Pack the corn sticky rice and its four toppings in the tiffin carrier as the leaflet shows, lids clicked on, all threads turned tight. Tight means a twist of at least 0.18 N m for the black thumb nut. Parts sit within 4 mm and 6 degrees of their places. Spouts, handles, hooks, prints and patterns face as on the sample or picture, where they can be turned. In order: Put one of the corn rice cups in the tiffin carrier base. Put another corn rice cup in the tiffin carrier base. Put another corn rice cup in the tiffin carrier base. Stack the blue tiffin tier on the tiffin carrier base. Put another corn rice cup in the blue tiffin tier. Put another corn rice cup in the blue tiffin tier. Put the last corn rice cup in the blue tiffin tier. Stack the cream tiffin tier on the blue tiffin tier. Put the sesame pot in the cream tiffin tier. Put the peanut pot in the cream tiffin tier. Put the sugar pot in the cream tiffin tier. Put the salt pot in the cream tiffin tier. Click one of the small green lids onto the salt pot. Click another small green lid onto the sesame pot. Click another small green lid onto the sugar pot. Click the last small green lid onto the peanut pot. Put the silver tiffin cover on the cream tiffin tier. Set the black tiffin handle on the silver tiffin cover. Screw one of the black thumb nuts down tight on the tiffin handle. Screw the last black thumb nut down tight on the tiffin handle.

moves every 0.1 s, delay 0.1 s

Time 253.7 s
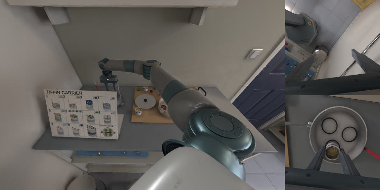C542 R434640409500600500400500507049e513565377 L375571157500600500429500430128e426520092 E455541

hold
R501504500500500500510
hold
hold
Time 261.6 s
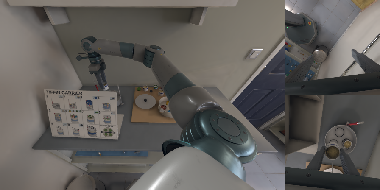C542 R429603388501600499503501600049e515546378 L375571157500600500429500430128e426520092 E455541

R471553522502509501500
R483554514502506501500
R493546508
R499533504
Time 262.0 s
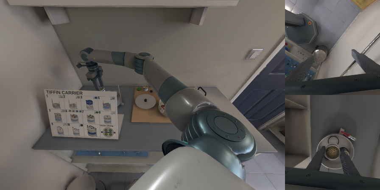C542 R419620395501600500513500599049e502554374 L375571157500600500429500430128e427520092 E455541

R501518502
hold
hold
hold
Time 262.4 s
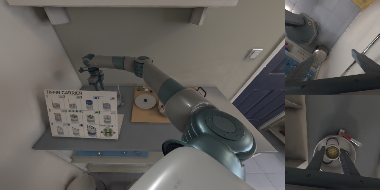C542 R419626395500600500514500599049e501559374 L375571157500600500429500430128e426520092 E455541

hold
hold
hold
R503498500
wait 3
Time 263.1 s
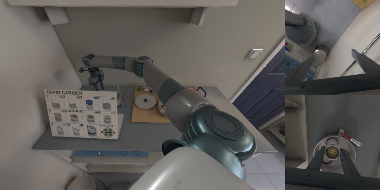C542 R419626396500600500514500599049e502559374 L375571157500600500429500430128e426520092 E455541

R501499500
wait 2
R501505500
R502512500
R502526500
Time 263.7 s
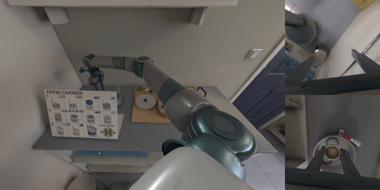C542 R419627396500600500514500599049e502559374 L375571157500600500429500430128e426520092 E455541

R502536499
R501538499
R501533499
R501524500
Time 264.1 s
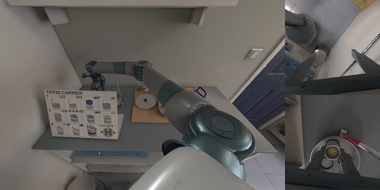C542 R419638395500600500514500599049e501564373 L375571157500600500429500430128e426520092 E455541

R502517500
R502509500
R502504500500500500510
hold
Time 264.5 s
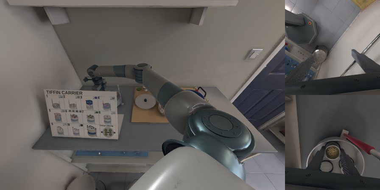C542 R419644395500600500514500599049e501568373 L375571157500600500429500430128e426520092 E455541

hold
hold
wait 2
R501493500
R501485500
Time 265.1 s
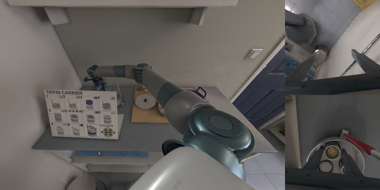C542 R419644396500600500514500599059e501568373 L375571157500600500429500430128e426520092 E455541

R502469501
R507458502
R520456510
R535462519500499500500
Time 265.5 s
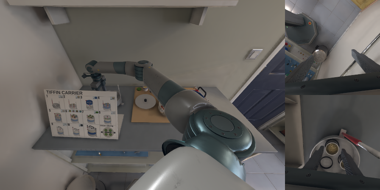C542 R420635396500600501514499599059e502564374 L375571157500600500429500430128e426520092 E455541

R549471527499499500500
R557478531
R562483531499499500500e551488512
R564486528500499500505
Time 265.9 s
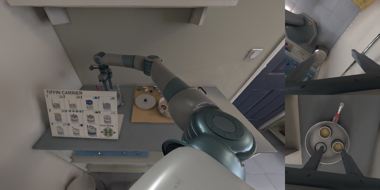C542 R435625405500600500513500599059e514559378 L375571157500600500429500430128e426520092 E455541

R567490524
R569494520500499500500
R571497517
R571500514500498500500
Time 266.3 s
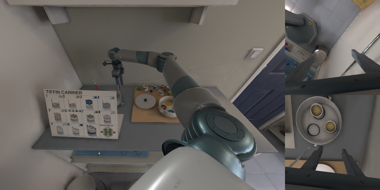C542 R457621413500600500512500599064e534555381 L375570157500600500429500430128e426520092 E455541

R571502511
R571504509
R572506507499499499500
R572507505
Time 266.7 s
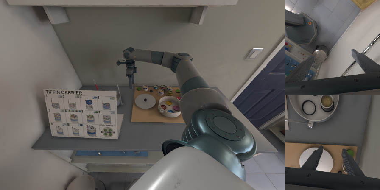C542 R480622416499600501510499599064e554556380 L375570157500600500429500430128e426520092 E455541

R572508504499499499500
R571508503500499500500
R571508503e553498481
R571508503500499500500
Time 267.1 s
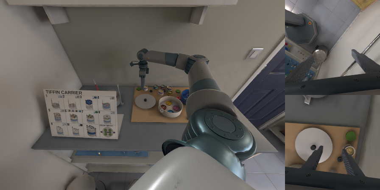C542 R503625418500600500509500600064e574557375 L375570158500600500429500430128e426520092 E455541

R572508503
R571508503500498500500
R567508503
R561507503
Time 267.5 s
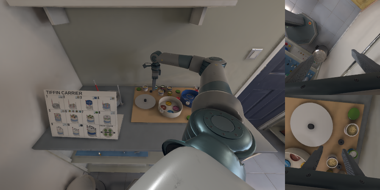C542 R527629419500600500508500600064e591557367 L374571158500600500429500430128e425520092 E455541

R547505502
R533502501
R518501500
hold
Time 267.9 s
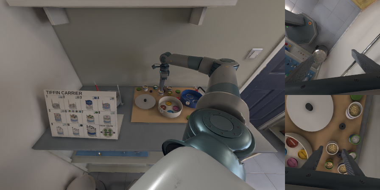C542 R542631420500600500507500600064e601557360 L374571158500600500429500430128e425520092 E455541

hold
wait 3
R500498499
R499498498
hold
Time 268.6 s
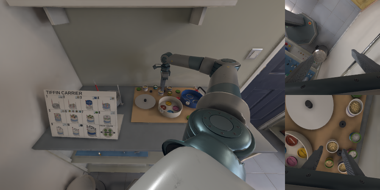C542 R543631420500600500507500600064e602557360 L374571158500600500429500430128e425520092 E455541

hold
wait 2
R501503499
R501508499
R501517499
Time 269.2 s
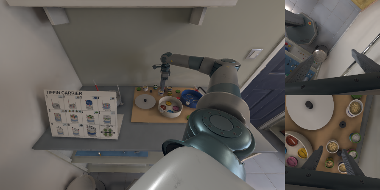C542 R543631420500600500507500600064e602557360 L374571158500600500429500430128e425520092 E455541

R500524499500499500500
R500527499
R500525499
R501519499500500500500
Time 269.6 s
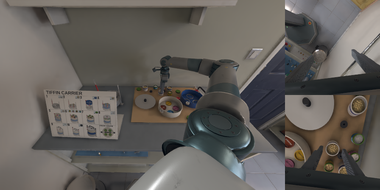C542 R543638420500600500506500600064e602558360 L374571158500600500429500430128e425520092 E455541

R501513499
R500507499
R500503499
hold
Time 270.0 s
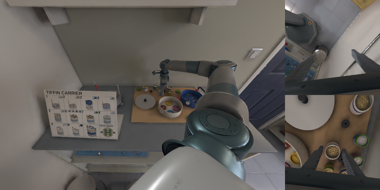C542 R543644420500600500506500600064e601559361 L374571158500600500429500430128e425520092 E455541

hold
R501499499500500500483
hold
hold
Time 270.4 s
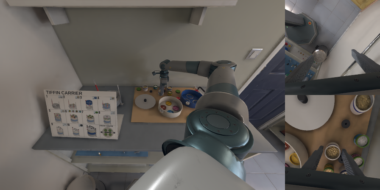C542 R543644420500600500506500600049e601559361 L374571158500600500429500430128e425520092 E455541

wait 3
R500492499500500500497
R499484499
R491471499500501500500
R481462497500502500500
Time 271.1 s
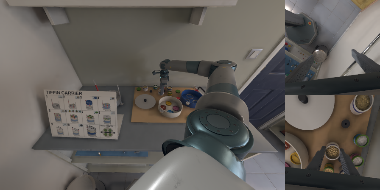C542 R543643420500600500506500600048e601559361 L374571158500600500429500430128e425520092 E455541

R461464495500505500500
R445472493500507500500e470497520
R434480491500508500500e461497524
R429484491500508500500
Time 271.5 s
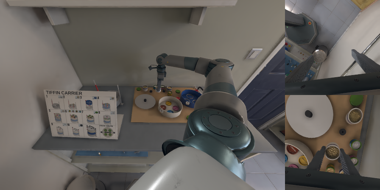C542 R532632419500600500511500599048e596558364 L374571158500600500429500430128e425520092 E455541

R428486490500508500500
R428486490500508500500
R428486490500509500500
R428486491501509500500
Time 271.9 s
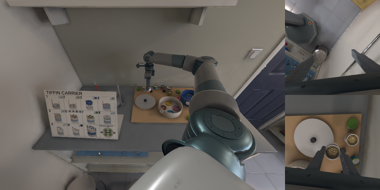C542 R509628416500600499520500598048e581558372 L374571158500600500429500430128e425521092 E455541

R428486492501508500500
R428487492501507501500e438495515 Le499501500
R428488493500507501500
R428490494500506501500
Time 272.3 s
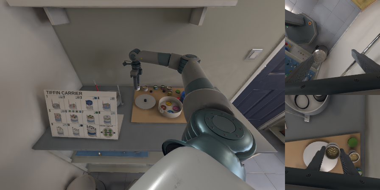C542 R485623414501600500529500596048e562557378 L375571158500600500429500430128e426521092 E455541

R428493498
R428496500
R432503501501499500500
R438508496501497500500
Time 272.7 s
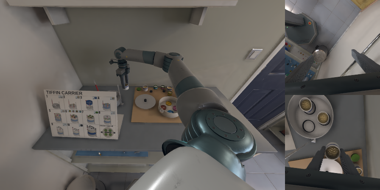C542 R461621413500600499535501594048e539556381 L375571157500600500429500430128e426521092 E455541

R451511477501498500500
R465509457501501501500
R478506442501505501500
R487504440500506501500
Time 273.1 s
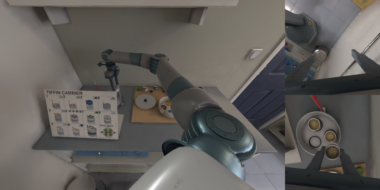C542 R443624407501600500533500594048e523558379 L375571157500600500429500430128e427521091 E455541

R493504452500505501500
R496504467499504500500
R499503483
hold
